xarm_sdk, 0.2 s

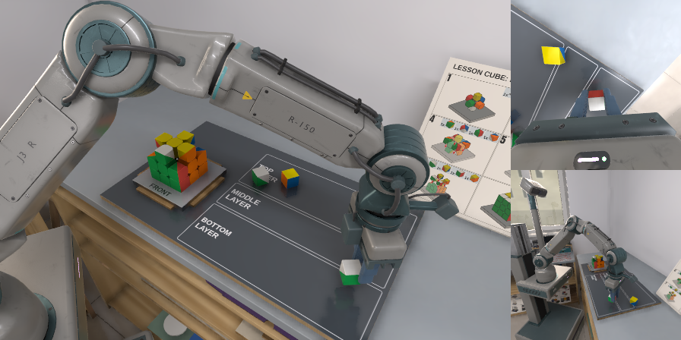R 627 -156 847, 1 -1 -100, -36 -93 0, 29. Camera 325 -404 1351, 31 70 -65, 92 -40 1
arm.set_servo_cartesian([626.6, -155.7, 846.5, 179.8, -0.7, -20.8])
arm.set_gripper_position(220)

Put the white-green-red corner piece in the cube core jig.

arm.set_servo_cartesian([601.7, -121.2, 864.8, 179.8, -0.7, -26.6])
arm.set_gripper_position(0)
